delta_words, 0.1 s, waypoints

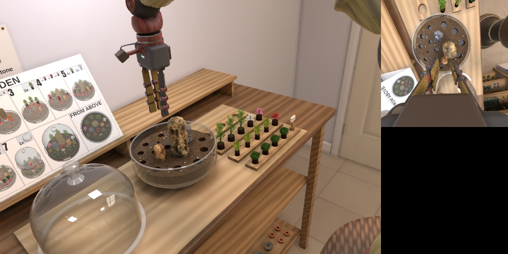R -121 384 777, -1 100 0, 57 1 -82, 34. Camera 644, -5 51 86, 100 9 0

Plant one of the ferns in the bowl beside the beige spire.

R right 38 up 6 away 26 cw 1 tipright 1 open 18
